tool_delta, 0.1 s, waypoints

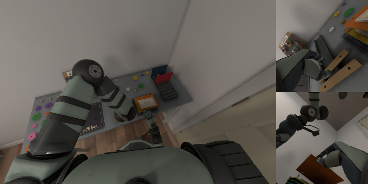R 40 594 229, -47 1 88, 9 -99 6, 0, tips 13 35 104, 14 44 105, 6 38 53, -8 36 47. L -121 642 251, -1 100 1, 50 1 -87, 28, tips 13 -19 105, 20 -59 106, 6 -60 106, -9 -34 56. Base. Head -6 57. Camera 684, 0 84 54, 100 0 0

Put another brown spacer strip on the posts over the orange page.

R498496509499503491501t501509496i502490496m500500500r500500500 L499500513500501500501t500501500i500500500m500500500r500500500 B500500500 E499499
